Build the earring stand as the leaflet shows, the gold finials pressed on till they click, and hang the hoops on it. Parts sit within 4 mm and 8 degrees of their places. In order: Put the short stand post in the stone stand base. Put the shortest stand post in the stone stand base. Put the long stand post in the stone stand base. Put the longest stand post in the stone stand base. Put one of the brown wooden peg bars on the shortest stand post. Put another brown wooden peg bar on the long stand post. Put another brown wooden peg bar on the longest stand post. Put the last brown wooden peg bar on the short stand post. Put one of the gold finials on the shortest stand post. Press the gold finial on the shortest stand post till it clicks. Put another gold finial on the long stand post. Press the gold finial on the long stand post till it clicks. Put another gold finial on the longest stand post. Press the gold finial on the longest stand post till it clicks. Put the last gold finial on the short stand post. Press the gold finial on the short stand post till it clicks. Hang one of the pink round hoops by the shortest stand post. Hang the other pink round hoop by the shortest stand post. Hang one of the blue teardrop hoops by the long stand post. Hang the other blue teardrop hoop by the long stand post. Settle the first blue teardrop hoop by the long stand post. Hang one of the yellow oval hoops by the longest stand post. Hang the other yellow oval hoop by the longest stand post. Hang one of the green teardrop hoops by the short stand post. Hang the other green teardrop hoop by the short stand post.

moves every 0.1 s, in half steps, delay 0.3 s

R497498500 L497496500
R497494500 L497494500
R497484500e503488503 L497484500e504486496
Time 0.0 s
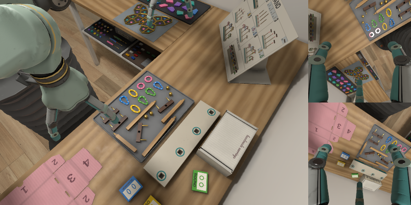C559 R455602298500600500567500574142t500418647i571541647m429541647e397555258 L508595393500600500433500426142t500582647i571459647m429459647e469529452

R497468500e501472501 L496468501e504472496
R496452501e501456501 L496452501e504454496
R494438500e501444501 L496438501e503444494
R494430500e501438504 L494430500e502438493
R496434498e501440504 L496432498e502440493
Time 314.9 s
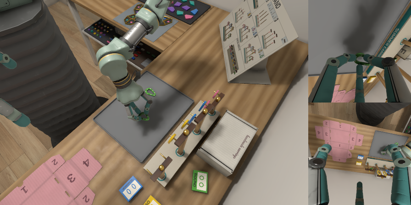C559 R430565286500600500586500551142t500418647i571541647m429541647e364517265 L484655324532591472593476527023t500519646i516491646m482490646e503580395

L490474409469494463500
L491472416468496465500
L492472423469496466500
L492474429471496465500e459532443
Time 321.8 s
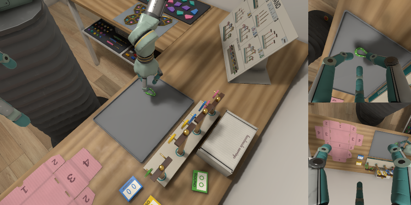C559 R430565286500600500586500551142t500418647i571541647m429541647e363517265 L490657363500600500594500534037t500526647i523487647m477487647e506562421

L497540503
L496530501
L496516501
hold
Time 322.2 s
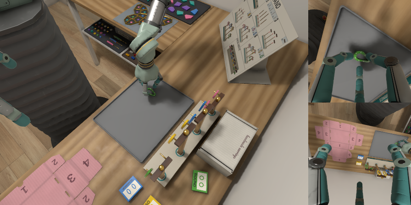C559 R430565286500600500586500551142t500418647i571541647m429541647e364517265 L490665362500600500594500534037t500526647i523487647m477487647e506565418

hold
hold
Lt500496500i496502500m504502500
Lt500495500m504503500
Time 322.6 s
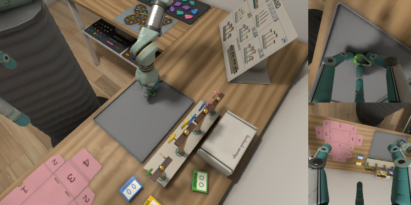C559 R430565286500600500586500551142t500418647i571541647m429541647e364517265 L490669363500600500594500534037t500526647i523487647m477487647e506568417

Lt500495500i495502500m504503500
Li495503500m502501500
Lt500498499i497502499m503502499
Lt500495497i493504496m508504496
Lt500496498i496503497m506503497
Lt500496499i495503498m505503498
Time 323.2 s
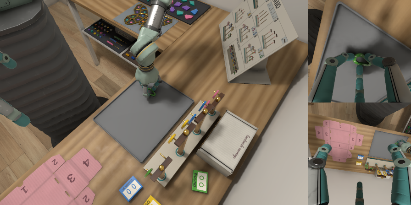C559 R430565286500600500586500551142t500418647i571541647m429541647e364517265 L490668363500600500594500534029t500522647i519489647m480488647e506568417

hold
Lm505503498
Lt500497499i495503498
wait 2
L499490501
L499478499499500499500
L502462490496502493500
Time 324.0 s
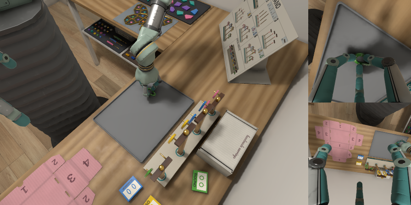C559 R430565286500600500586500551142t500418647i571541647m429541647e364517265 L490668362500600500594500534023t500519646i517490646m483490646e506568417

L504450475492502488500
L508448452487504480500
L513452428480504472500e507498469
L514460406476504468500
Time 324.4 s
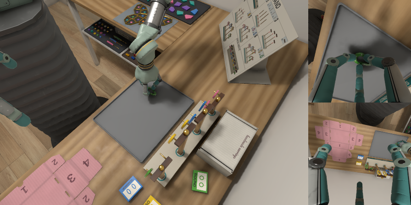C559 R430565286500600500586500551142t500418647i571541647m429541647e364517265 L490665362502600499594499533023t500519646i517491646m483490646e506566418

L515468395473504465500
L509472389473502465500
L507474388472502463500
L501474394472502463500
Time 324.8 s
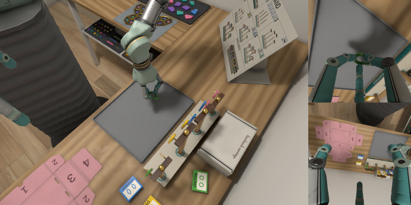C559 R430565286500600500586500551142t500418647i571541647m429541647e363517265 L493658349516598488594488532023t500519646i517491646m483490646e507565415

L499474398472500463500
L496474404472500463500
L494474408471500462500
L491474413471500462500
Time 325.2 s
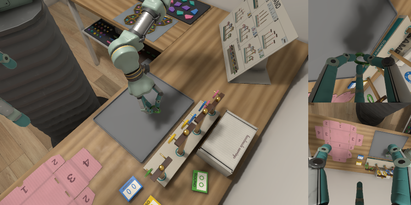C559 R430565286500600500586500551142t500418647i571541647m429541647e364517265 L495654330535589472591475534023t500519646i517491646m483490646e506571404

L490474417471500462500
L491474422472500463500
L491474427472500463500
L492478432471500465500
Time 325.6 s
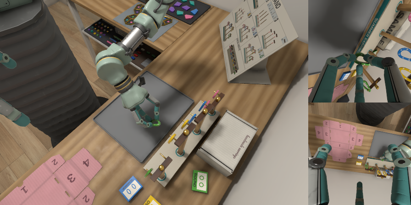C559 R430565286500600500586500551142t500418647i571541647m429541647e364517265 L494649315552574459584463539023t500519646i517491646m483490646e503580393

L493480439471500465500e466542450
L494482443471500465500e465538453
L497482449471500465500e467534455
L499486452469502463500
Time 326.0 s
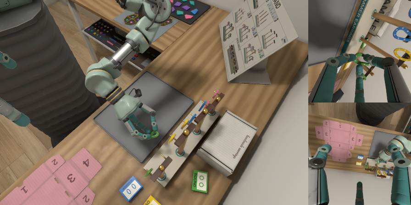C559 R430565286500600500586500551142t500418647i571541647m429541647e364517265 L494645302566555448575453546023t500519646i517491646m483490646e498588384

L503488459471502465500
L504492466472504469500
L507494475476502473500
L503496486484502482500
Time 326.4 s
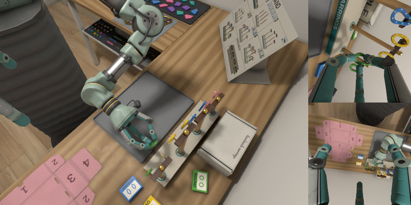C559 R430565286500600500586500551142t500418647i571541647m429541647e364517265 L494642293574530440566448555023t500519646i517491646m483490646e492595378

hold
L499496499
hold
hold
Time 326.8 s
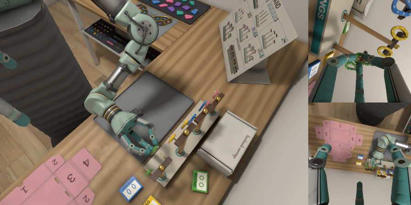C559 R430565286500600500586500551142t500418647i571541647m429541647e364517265 L495641289576512437559447561023t500519646i517491646m483490646e488599374

hold
L505498493
L515500487499500499500
L522502480
L525504477
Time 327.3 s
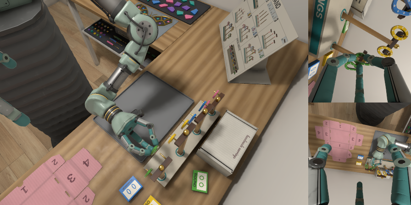C559 R430565286500600500586500551142t500418647i571541647m429541647e364517265 L495641288576511436559447561023t500519646i517491646m483490646e487599374

L521506481
L515508487
L507510493
L501510499
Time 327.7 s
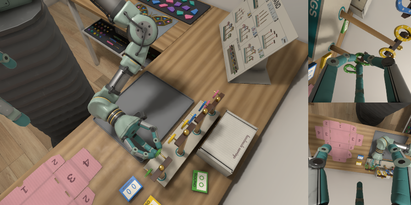C559 R430565286500600500586500551142t500418647i571541647m429541647e364517265 L498642285576510436558447562023t500519646i517491646m483490646e487599372

L497506500
hold
L497498500
hold
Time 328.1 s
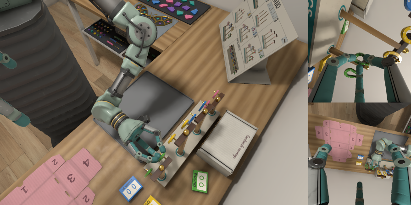C559 R430565286500600500586500551142t500418647i571541647m429541647e364517265 L501644283576510436558447562023t500519646i517491646m483490646e487599371

hold
hold
Lt500503500i502499500m498499500
hold
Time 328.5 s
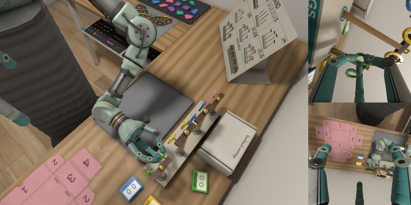C559 R430565286500600500586500551142t500418647i571541647m429541647e364517265 L501645283576510436558447562023t500520646i516491646m483490646e486599370

hold
Li502498500
Li502498501
Lt500500501m499500501
